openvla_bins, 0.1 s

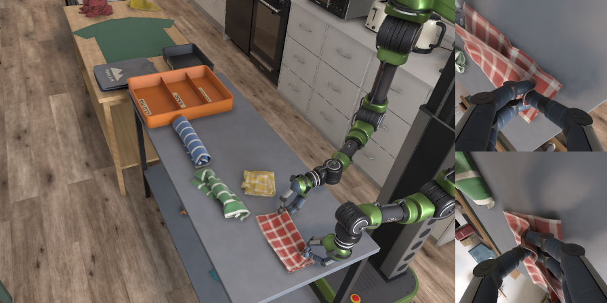R 205 219 1363, -60 79 11, 70 47 54, 0, tips 0 -3 144, 12 2 146, -12 5 147. L 273 343 1231, -56 39 73, 52 85 -6, 0, tips 0 1 140, 12 -7 145, -12 -4 144. Base. Camera 1083, 5 -75 -65

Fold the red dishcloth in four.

128 128 128 128 128 128 1 128 128 128 128 128 128 128 128 128 128 128 128 128 128 128 0 128 128 128 128 128 128 128 128 128 128 128 128
